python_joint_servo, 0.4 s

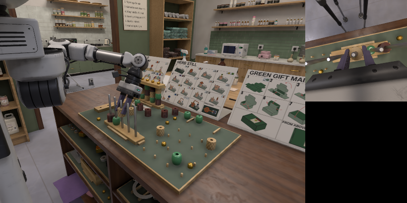R joints -69 102 91 126 56 99 123, 515 39 122, -50 0 -87, -1 100 0, 34. Torso joints 604. Base. Camera 137 -560 431, 64 68 -36, 73 -69 1
arm.servo_j([-1.207, 1.780, 1.587, 2.198, 0.974, 1.729, 2.146])
arm.gripper.move(0.034)
torso.move(0.604)
base.move(0.000, 0.000, 0.000)

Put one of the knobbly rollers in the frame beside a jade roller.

arm.servo_j([-1.187, 1.704, 1.713, 2.202, 1.109, 1.664, 2.150])
arm.gripper.move(0.022)
